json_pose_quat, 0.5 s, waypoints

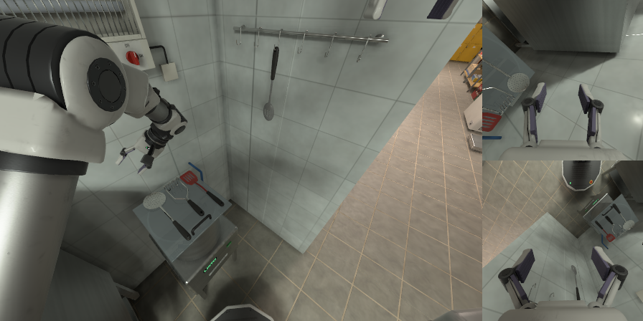R 457 -285 1614, 0 0 -100, 0 100 0, 96. L 556 330 1241, -17 75 -63, -3 64 77, 58. Camera 139 -7 1628, 73 -6 -68, -8 -100 0
{"right": {"position": [0.457, -0.285, 1.614], "rotation": [0.001, 0.000, -1.000, -0.001], "gripper": 0.096}, "left": {"position": [0.556, 0.330, 1.241], "rotation": [0.074, 0.049, -0.903, -0.422], "gripper": 0.058}}

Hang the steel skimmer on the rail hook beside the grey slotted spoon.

{"right": {"position": [0.457, -0.286, 1.614], "rotation": [0.000, 0.000, -1.000, 0.000]}, "left": {"position": [0.572, 0.363, 1.152], "rotation": [0.123, -0.300, -0.804, -0.499]}}
